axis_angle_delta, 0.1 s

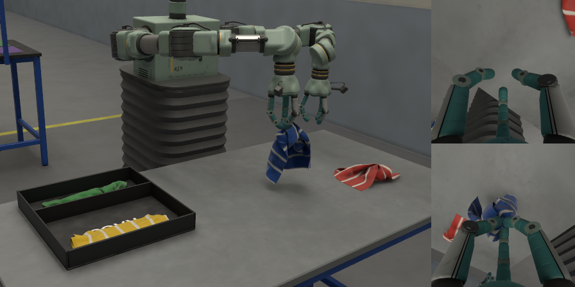R 607 13 208, 9 0 -100, -99 -12 -8, 3, tips 0 -10 146, 6 4 145, -9 7 146. L 426 344 129, 0 0 -100, 98 -20 0, 35, tips 0 26 147, 22 -13 147, -22 -13 147. Base. Camera 1636 -984 655, -76 56 -34, 58 81 4

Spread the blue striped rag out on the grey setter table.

right position: -2.4 -1.2 -3.3; rotation: 0.00 0.29 0.96 3.7; gripper: 2.6; thumb: 0.0 2.4 -1.6; index: -2.7 -1.7 -2.4; middle: 2.9 -1.9 -2.5
left position: 1.1 -2.7 -0.1; rotation: 0.22 0.02 -0.98 2.1; gripper: 3.5; index: 0.0 0.0 0.0; middle: 0.0 0.0 0.0
base: 0.0 0.0 0.0
